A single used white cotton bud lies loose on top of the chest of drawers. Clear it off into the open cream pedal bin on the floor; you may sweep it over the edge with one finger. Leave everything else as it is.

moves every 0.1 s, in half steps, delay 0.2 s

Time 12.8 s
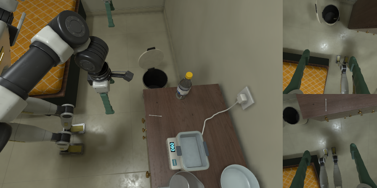C563 R464651324500600500508500400124e426565262 L455653448500600500507500400124e388568473

hold
R500504500e504510499 L500504500
R500514500e513528496 L500514500e501514501
R501528499e514538495 L500526500e503524503
R503538500e510540496 L501538501e504534504
R500546500e511544498 L501546501e505542506
R499550501e513546496 L500554500500500503500e510548505
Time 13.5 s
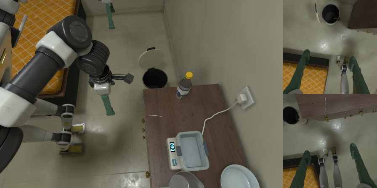C563 R465656323500600500508500400124e428570262 L455657448500600500508500400124e388571474

R500546500e510542496 L501554499e511546503
R501540499e509538498 L503552500500500503500e513544502
R500536500e507536499 L503548500500500503500e511542501
R500538500e507538499 L503550500498500504500e513544499
R500544500501500501500e509542498 L503560500498500504500e517550501
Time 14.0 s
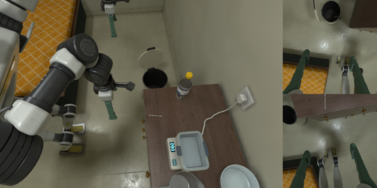C563 R465668324500600500508500400124e431582260 L456672448498600500508500400124e391584475

R500540500e509542498 L506558500500500503500e515550502
R500542500e509542498 L506560500500500503500e517552501
R500544500e510544499 L506562500500500506500e520554501
R500540500e510542499 L503560500e518552500
R501540501500500500500e509542498 L506562500500500503500e517552501
